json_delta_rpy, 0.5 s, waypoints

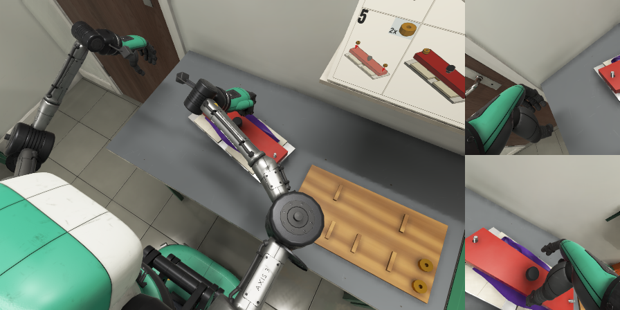R 620 45 111, 0 0 -100, 97 -25 0, 94, tips 15 -8 124, 24 102 126, 6 102 126, -10 41 65, -22 39 59. L 629 394 143, 1 1 -100, -100 0 -1, 38, tips 16 -20 125, 21 -73 125, 4 -73 125, -12 -74 122, -27 -76 109. Base. Camera 250 -245 783, 33 31 -89, 52 -85 -10

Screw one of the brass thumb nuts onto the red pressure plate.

{"right": {"position": {"x": 0.1, "y": -0.1, "z": 0.2}, "grip": 0.99, "thumb": {"thumb_x": 0.0, "thumb_y": -1.3, "thumb_z": 0.2}, "index": {"index_x": 0.0, "index_y": 0.7, "index_z": -0.5}, "middle": {"middle_x": -0.1, "middle_y": -0.1, "middle_z": -0.1}, "ring": {"ring_x": -0.1, "ring_y": 0.1, "ring_z": -0.3}, "little": {"little_x": 0.6, "little_y": 0.2, "little_z": -0.8}}, "left": {"position": {"x": -0.2, "y": -0.3, "z": -0.6}, "grip": 0.39, "thumb": {"thumb_x": -0.1, "thumb_y": -0.2, "thumb_z": 0.0}, "index": {"index_x": 0.0, "index_y": 0.1, "index_z": 0.0}, "middle": {"middle_x": 0.0, "middle_y": 0.1, "middle_z": 0.0}, "ring": {"ring_x": 0.0, "ring_y": 0.1, "ring_z": 0.0}, "little": {"little_x": 0.1, "little_y": 0.2, "little_z": 0.0}}, "base": {"forward": 34.9, "left": 0.0, "turn_left": 0.1}}
